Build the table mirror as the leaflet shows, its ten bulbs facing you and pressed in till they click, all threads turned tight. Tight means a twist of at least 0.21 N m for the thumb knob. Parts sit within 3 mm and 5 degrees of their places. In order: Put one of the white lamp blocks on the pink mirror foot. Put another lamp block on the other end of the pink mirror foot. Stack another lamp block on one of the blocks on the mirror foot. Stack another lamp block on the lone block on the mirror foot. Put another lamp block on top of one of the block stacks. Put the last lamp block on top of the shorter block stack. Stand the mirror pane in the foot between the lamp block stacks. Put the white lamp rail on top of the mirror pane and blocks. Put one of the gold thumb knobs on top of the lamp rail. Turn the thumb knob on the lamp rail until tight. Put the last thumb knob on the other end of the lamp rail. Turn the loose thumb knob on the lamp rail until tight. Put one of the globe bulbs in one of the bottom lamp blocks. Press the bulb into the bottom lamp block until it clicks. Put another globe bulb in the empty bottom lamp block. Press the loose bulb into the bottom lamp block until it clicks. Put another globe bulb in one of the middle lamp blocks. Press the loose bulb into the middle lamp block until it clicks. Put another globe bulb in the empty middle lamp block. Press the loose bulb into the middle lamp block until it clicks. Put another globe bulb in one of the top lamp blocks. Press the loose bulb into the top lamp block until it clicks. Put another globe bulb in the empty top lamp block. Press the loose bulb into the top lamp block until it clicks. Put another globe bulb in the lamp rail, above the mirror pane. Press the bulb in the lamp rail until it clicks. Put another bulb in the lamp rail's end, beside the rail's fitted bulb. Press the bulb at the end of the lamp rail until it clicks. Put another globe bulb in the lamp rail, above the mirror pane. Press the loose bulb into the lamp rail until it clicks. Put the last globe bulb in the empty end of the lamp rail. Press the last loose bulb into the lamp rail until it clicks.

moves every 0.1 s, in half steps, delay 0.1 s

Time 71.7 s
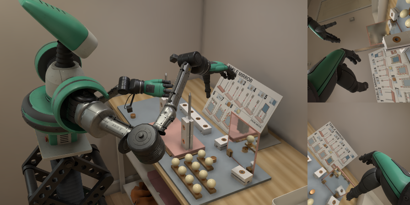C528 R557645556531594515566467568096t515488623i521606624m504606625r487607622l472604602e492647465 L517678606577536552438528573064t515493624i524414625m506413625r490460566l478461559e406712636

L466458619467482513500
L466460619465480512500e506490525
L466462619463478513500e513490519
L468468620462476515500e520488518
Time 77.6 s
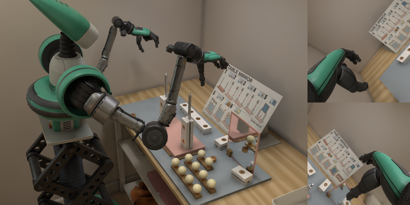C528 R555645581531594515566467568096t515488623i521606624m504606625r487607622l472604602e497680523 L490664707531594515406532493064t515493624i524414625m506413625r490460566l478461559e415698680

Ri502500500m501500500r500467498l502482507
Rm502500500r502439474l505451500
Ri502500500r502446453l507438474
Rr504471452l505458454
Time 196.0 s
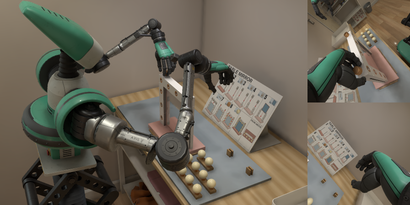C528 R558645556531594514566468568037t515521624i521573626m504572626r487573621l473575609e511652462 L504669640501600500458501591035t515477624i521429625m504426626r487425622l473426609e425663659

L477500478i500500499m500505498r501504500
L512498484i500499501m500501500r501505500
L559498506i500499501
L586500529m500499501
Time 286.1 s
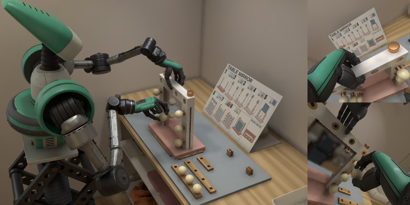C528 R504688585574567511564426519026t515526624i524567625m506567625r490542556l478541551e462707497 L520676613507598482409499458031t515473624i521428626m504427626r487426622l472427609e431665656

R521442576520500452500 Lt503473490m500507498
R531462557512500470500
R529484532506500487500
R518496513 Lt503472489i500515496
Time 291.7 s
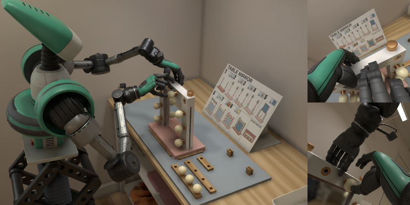C528 R512669600589540521539408509054t511508624i524577625m507578625r490541566l478539559e468703508 L518676612509598482409500458030t516466622i521421626m504421627r488420622l472420609e430665657

R477518478503500495500t516532495e494504471 L511500505t504471486i500531492r500505499
R468520474499500502500 L509502504t503472487i500527493m501517495
R468536465491500518500t499502499 L505502503t503474489i499520494m501512496r500502500l500502500
R470564451480500542500t490482503 Lt502477492i499516496m500510497r500500501l500502500
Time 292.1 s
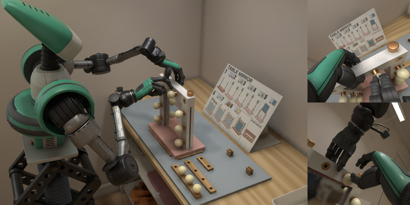C528 R508671597589540521539408509024t527539621i524577625m507578625r490541566l478539559e467704504 L520676613508598482409499458030t516471623i522427626m504426627r488424621l473424609e430665656

R480584435473500558500t489479504 Lt502478493i499515497m500509498
R492590428468502567500t492484502e475506455 Lt503472489i499516496m500509497r500503500l500502500
R509586425467502569500e487498456 Lt503471489i499517496r500504499
R526580422467500569500e497492459 Lr500504499
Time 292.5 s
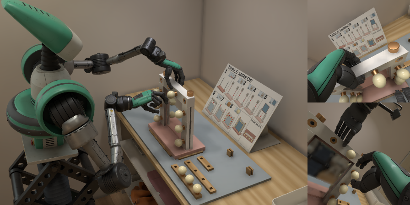C528 R503690583566575509571434524044t516518624i524577625m507578625r490541566l478539559e461706493 L520676613507598482409499458030t515472623i521427626m504426626r488425622l473426609e431665656

R543578419467500569500e503488461 Lt504466486i500520495m500511497r500504499l500502500
R558574415467500569500 Lt504465485
R567570414470502568500
R572570413470502568500 Lt504467486l500502500
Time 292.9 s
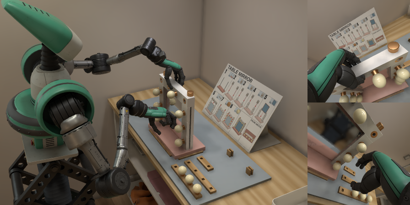C528 R511706565524596490592480534046t515517624i524577625m507578625r490541566l478539559e462703486 L520676613507598482409499458030t515472623i522427626m503427626r488426621l472426609e431665656

R572568417472500564500 Lt504469487i499519495
R571572421472500560500 Lt504470488i499518495m501510497
R557570436478500547500 Lt504471489i499517496m501509497r500503500
R533562463486500529500 Lt503472489
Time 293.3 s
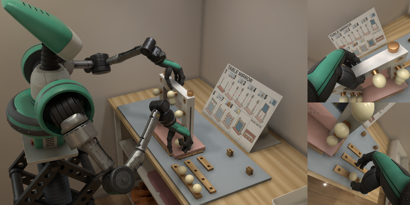C528 R522719550487595473591522534046t515516624i524577625m507578625r490541566l478539559e467700487 L520676613507598482409499458030t515472623i522427626m504427626r488426621l472426609e431665656

R512546484
R502524496499500502500
hold
Lt504471489r500504499l501502500
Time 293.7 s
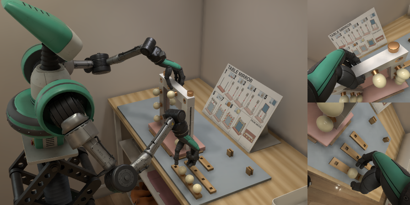C528 R526728544474591467587537532046t515517624i524577625m507578625r490541566l478539559e468699488 L520676613507598482409499458030t515472623i521427626m504427626r487426622l472426609e431665656

hold
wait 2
R498516499t500506500i500496500m500495500
R497530496
R498536495i500496500m500495500
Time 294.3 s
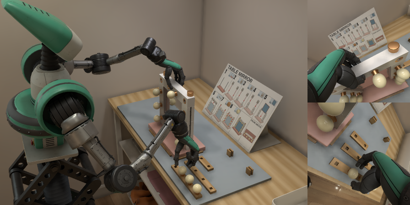C528 R526730544474591467588536532041t515519624i524575625m507575625r490541566l478539559e468700488 L520676613507598482409499458030t516472624i521427626m504427626r487426621l473427609e431665656

R500528496499500497500t500504500i500496500m500495500
R499516497i500496500m500495500
R498506499t500503500i500496500m500495500
Rt500503500i500496500m500495500
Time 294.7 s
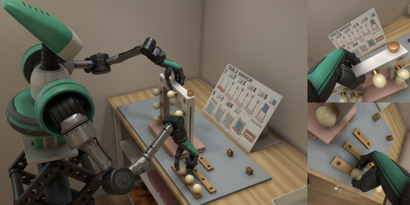C528 R526735544475591467588535532030t515524624i524569625m507569625r490541566l478539559e465701486 L520676613507598482409499458030t516472624i521427626m504427626r487426621l473427609e431665656

Rt500499500i500496500m500501500
Rt500503499i500499500m500498499
Rt501513497i499496499m499494498r500500498l501500499
Rt502521495i499493498m499490497r500500497l501500497
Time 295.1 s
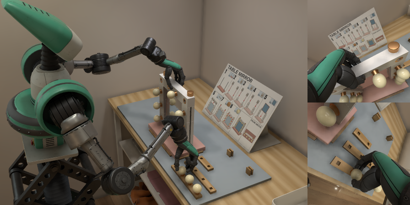C528 R525735544475591467588535532028t515524624i524568625m506568625r490541565l479539559e465701486 L520676613507598482409499458030t516472624i521427626m504427626r487426621l473427609e431665656

R500498500t502523493i499490497m499489496
R502486501i499489497m500488496r500500497l501500497 Lm500508498l500501500
R501470503r500500497
R501446507504500491500t501521494l500500498
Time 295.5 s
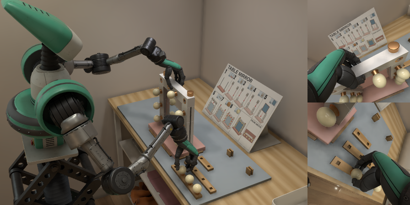C528 R526733544475591467588535532026t516526624i524567625m506567625r491540562l479539556e465701486 L520676613507598482409499458030t516472624i521427626m504427626r487426621l473427609e431665656

R500428513509500480500r500500497l500500498
R500416522517500464500 Li499516496r501503500
R500414533522500449500r499501497l500501498
R500414538526502439500
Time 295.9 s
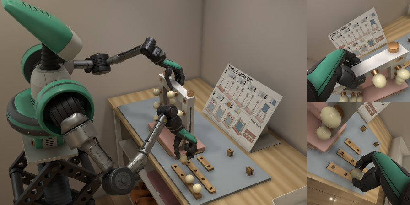C528 R526717548497597477593511534026t516526624i524567625m506567625r490541559l479540553e465700483 L520676613507598482409499458030t516472624i521427626m504427627r488426622l473426609e431665656

R499416539527502438500 Lr500504499
R496418542527500438500r500501498l500501499
R490422544527500438500e477506483
R484426548527500438500e477510489
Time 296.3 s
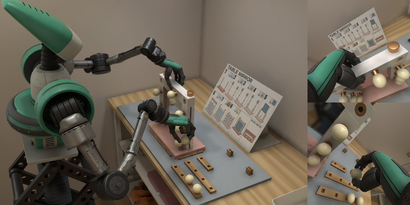C528 R527702556533594493590470532026t516526624i524567625m506567625r490542557l478541552e461701480 L520676613507598482409499458030t516472624i521427626m504427627r488426622l473426609e431665656

R477430553527502438500r500502499l500501499e475516501
R466434563527500438500
R454440569527500438500
R450446574527500438500
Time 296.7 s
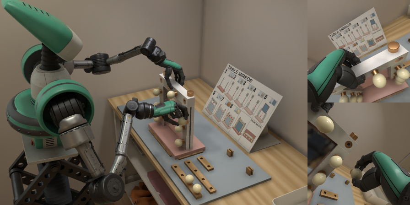C528 R522685569573568509565427520026t516526624i524567625m506567625r490543556l478542551e455705482 L520676613507598482409499458030t516472624i521427626m504427627r488426622l473426609e431665656

R451452574525500443500e484526548
R475468561517500459500 Lt504470488
R503484541510500478500
R516496518
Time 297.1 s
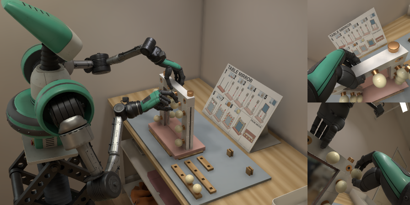C528 R517677581589543516542410509026t516526624i524567625m506567625r490543556l478542551e453709490 L520676613507598482409499458030t516472623i521427626m504427627r488426622l473426609e431665656

hold
hold
hold
R501502503501500498500
R505504504503500495500
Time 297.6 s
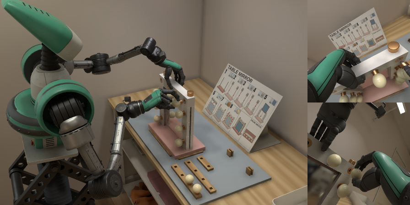C528 R518677581589542516541409508026t516526624i524567625m506567625r490543556l478542551e454709491 L520676613507598482409499458030t516472623i521427626m504427627r488426622l473426609e431665656

hold
R505500503
R505500503
R507500503
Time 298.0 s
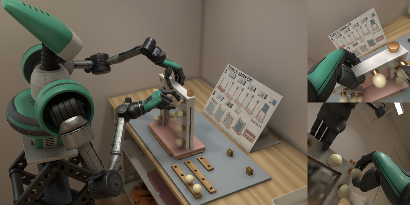C528 R519677582590539517539408507026t516526624i524567625m506567625r490543556l478542551e454709491 L520676613507598482409499458030t516472623i521427626m504426627r488426622l473426609e431665656

R509500504
R511500505
R511500505
R511500505 Lm500507499
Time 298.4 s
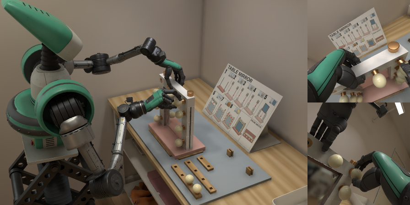C528 R520677583590540517539408507026t516526624i524567625m506567625r490543556l478542551e455709492 L520676613507598482409499458030t516472623i521427626m504426627r488426622l473426609e431665656

R509500504
hold
hold
R504502502t501512497i499495499m500494498 Lt504472489i499515497r500503499
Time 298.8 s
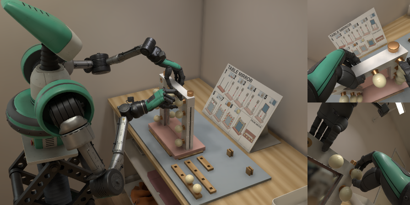C528 R521677583590540517539408507027t515525624i524566625m506567625r490543556l478542551e455709492 L520676613507598482409499458030t516472623i521427626m504426627r488426622l473426609e431665656

Rt501500500i500501500m500500501 Lt504473489m500507498
Rt500499500m500501500
Rt500499500i500502500m500502500 Lt504474490i499514497l500501500
Rt500499500i500502500m500502500
R503500499t500498500i500503500m500502500
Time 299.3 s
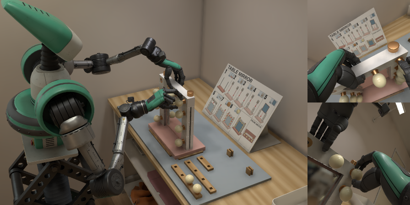C528 R521678583590540517539408507031t515523624i524568625m506569625r490543556l478542551e455709492 L520676613507598482409499458030t516472623i521427626m504426627r488426621l473426609e431665656

Rt500492500i500508500m500509500r500498504l500498503 Lt504473490i499515497
R498500499t500493500m500508500l500499503
R488500497t500496500m500505500r500498507l501498506
R478498490i500502500r500500504l501500503
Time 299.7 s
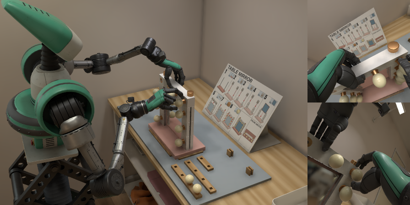C528 R521678583590540517539408507046t515516624i524576625m506578626r490541560l478540554e454709492 L520676613507598482409499458030t516472623i521427626m504426627r488426621l473426609e431665656

R472486484r500500504l500500503
R476474484l500500502
R492470494r500500502
R508474502r500500502 L500502500t504475490i500514497r501502500
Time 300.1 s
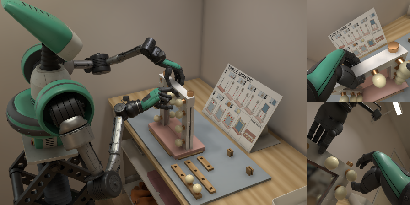C528 R516674580590540517539408507046t515516624i524577625m506578626r490541564l478540558e453709490 L520676613507598482409499458030t516472623i520427626m504426627r488426621l473426609e431665656

R521478508l500500501 L496502498
R525484512r500499501e521494517 L493500497
R523488513 L489500495t504470487i499517496m500508498r500504500
R521490512t501501500l501499501 L486500493t505467485i499520495m500510498r500504499
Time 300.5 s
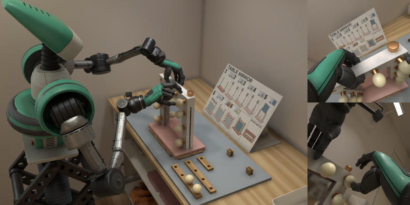C528 R520670582590540517539408508050t512512624i524577625m506578626r490540566l478540559e456709494 L519676613508598482409499458030t516470623i521425626m504424627r488424622l473424609e430665657

R522494510t503505500 L484500492t505465483i499523494m500512497r500506499
R523498508t505508500 L484500492t505465482i499527493m500515496l500503500
R520500505t506511501 Lt503470486i499530492m501520493r500506499l500503500
R518500504t508514501 L488500492t503470485i499532491m501521493
